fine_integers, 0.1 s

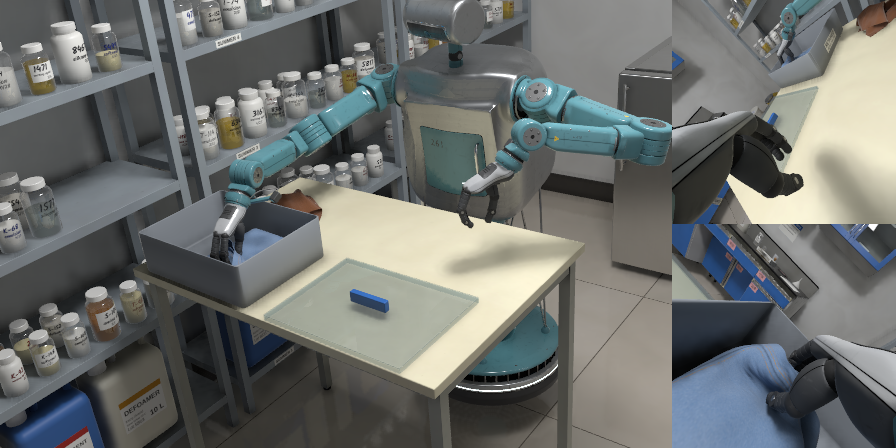R 800 -228 62, 17 4 -98, 97 16 17, 20, tips 17 30 124, 21 65 125, 4 65 125. L 457 258 132, 7 -5 -100, -81 58 -8, 33, tips 15 -23 125, 21 -71 126, 4 -71 126. Base. Camera 1858 1115 953, -66 -61 -44, -63 77 -12
80033,-22792,6165,19564,23110,2122,2004,1685,3001,12413,2124,6505,12537,383,6505,12518,45678,25829,13179,-14176,27531,-1139,3264,1466,-2300,12466,2139,-7065,12561,387,-7064,12579,0,0,0

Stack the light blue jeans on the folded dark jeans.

80419,-22844,6030,19620,23186,1911,3395,1296,2081,12413,2121,7034,12490,384,7024,12522,45711,25819,13160,-14177,27534,-1139,3258,1499,-2338,12473,2136,-7072,12559,391,-7071,12576,17,-2,-2
